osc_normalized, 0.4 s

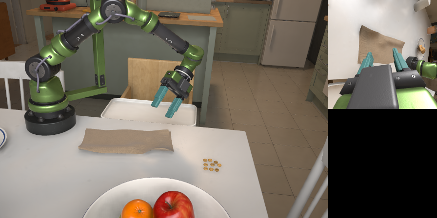R 298 271 108, 15 -71 -68, -23 -70 68, 58. Camera 960 -271 529, -69 57 -44, 62 78 4

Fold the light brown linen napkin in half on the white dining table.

[0.082, -0.037, 0.109, 0.403, 0.168, 0.113, -0.23]
